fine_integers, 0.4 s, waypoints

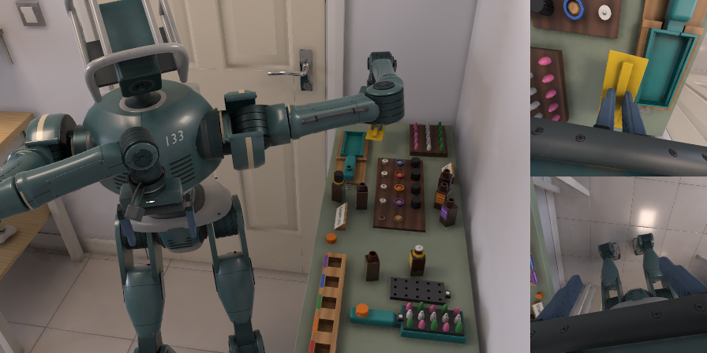R 288 20 242, 0 0 -100, 0 -100 0, 110. L -245 619 77, -1 1 -100, -42 -91 0, 11. Base. Camera 1060 186 952, -79 5 -61, 12 99 -7
28757,1964,24181,31413,2,-1,11000,-24467,61934,7658,-30610,6769,215,1093,0,0,0

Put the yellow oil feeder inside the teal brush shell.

28761,1960,24187,31419,2,-4,11000,-23918,55270,6291,-31044,5311,194,813,9,-5,-4
